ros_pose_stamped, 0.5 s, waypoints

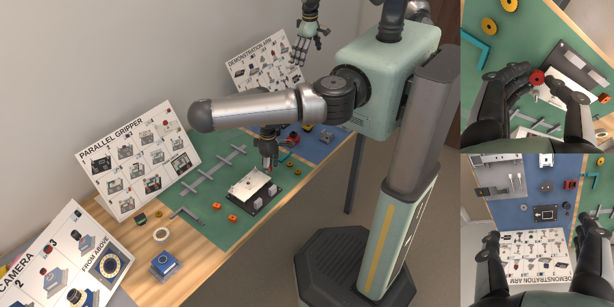R 447 -189 343, 0 0 -100, 0 100 0, 126, tips 0 -75 145, 23 74 147, 0 74 147, -23 74 147. L 330 209 77, 0 1 -100, -50 86 0, 24, tips 0 21 145, 23 -19 147, 0 -21 147, -23 -19 147. Base. Camera -354 990 1098, 56 -49 -67, -71 -69 -9
right_pose: {position: {x: 0.4465, y: -0.1886, z: 0.3428}, orientation: {x: 0.000, y: -1.000, z: 0.000, w: 0.001}}
right_gripper: {position: 0.1261}
right_thumb: {thumb_x: 0.0000, thumb_y: -0.0753, thumb_z: 0.1451}
right_index: {index_x: 0.0230, index_y: 0.0737, index_z: 0.1467}
right_middle: {middle_x: 0.0000, middle_y: 0.0737, middle_z: 0.1467}
right_ring: {ring_x: -0.0230, ring_y: 0.0737, ring_z: 0.1467}
left_pose: {position: {x: 0.3300, y: 0.2088, z: 0.0769}, orientation: {x: -0.261, y: 0.965, z: 0.002, w: 0.001}}
left_gripper: {position: 0.0243}
left_thumb: {thumb_x: 0.0000, thumb_y: 0.0213, thumb_z: 0.1446}
left_index: {index_x: 0.0230, index_y: -0.0193, index_z: 0.1465}
left_middle: {middle_x: 0.0000, middle_y: -0.0207, middle_z: 0.1468}
left_ring: {ring_x: -0.0230, ring_y: -0.0189, ring_z: 0.1466}
base: {forward: 0.0000, left: 0.0000, turn_left: 0.000}

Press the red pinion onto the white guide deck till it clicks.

right_pose: {position: {x: 0.4465, y: -0.1875, z: 0.3429}, orientation: {x: 0.000, y: -1.000, z: 0.001, w: 0.001}}
right_middle: {middle_x: 0.0000, middle_y: 0.0736, middle_z: 0.1468}
left_pose: {position: {x: 0.3532, y: 0.2926, z: 0.0966}, orientation: {x: -0.027, y: 1.000, z: 0.003, w: -0.003}}
left_gripper: {position: 0.0088}
left_thumb: {thumb_x: 0.0000, thumb_y: 0.0183, thumb_z: 0.1437}
left_index: {index_x: 0.0230, index_y: -0.0193, index_z: 0.1467}
left_middle: {middle_x: 0.0000, middle_y: -0.0182, middle_z: 0.1464}
left_ring: {ring_x: -0.0230, ring_y: -0.0189, ring_z: 0.1468}
base: {forward: -0.0001, left: 0.0002, turn_left: 0.000}
